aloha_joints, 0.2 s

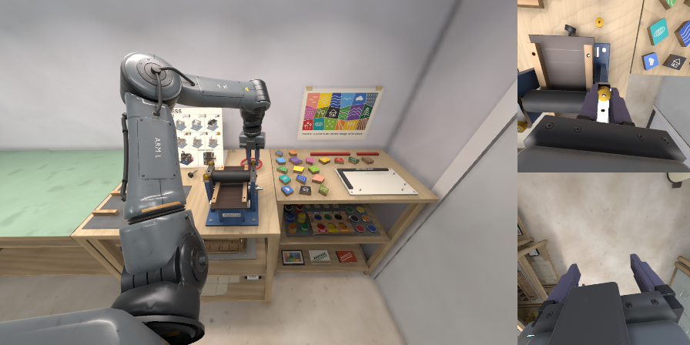R joints -18 139 35 110 -79 45 138, 421 -330 260, 0 0 -100, 0 -100 0, 94. L joints 14 137 -43 91 -65 45 -27, 223 705 202, 1 0 -100, 97 -25 1, 22. Torso joints 557. Base. Head 83 36. Camera 171 87 601, 10 80 -59, 99 -12 0
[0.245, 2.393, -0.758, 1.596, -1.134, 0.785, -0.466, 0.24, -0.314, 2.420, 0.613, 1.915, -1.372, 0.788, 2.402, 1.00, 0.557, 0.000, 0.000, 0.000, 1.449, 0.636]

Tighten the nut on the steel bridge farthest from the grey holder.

[0.250, 2.396, -0.762, 1.604, -1.128, 0.780, -0.942, 0.13, -0.314, 2.420, 0.613, 1.916, -1.372, 0.787, 2.403, 1.00, 0.557, 0.000, 0.000, 0.000, 1.448, 0.637]
